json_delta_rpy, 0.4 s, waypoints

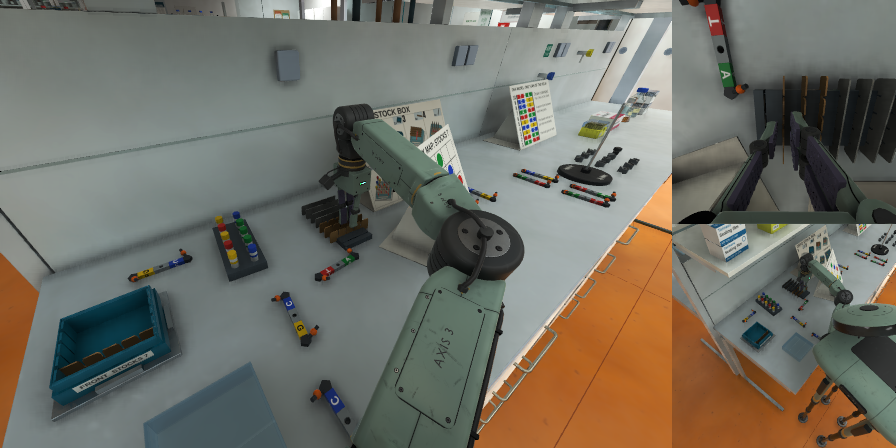R 770 -277 60, 0 0 -100, 97 23 0, 16. Base. Camera 238 -32 452, 76 -29 -57, -36 -93 0

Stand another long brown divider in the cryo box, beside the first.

{"arm": {"position": {"x": 0.0, "y": -0.1, "z": -19.9}, "rotation": {"roll": 0.0, "pitch": -0.1, "yaw": 0.0}}}
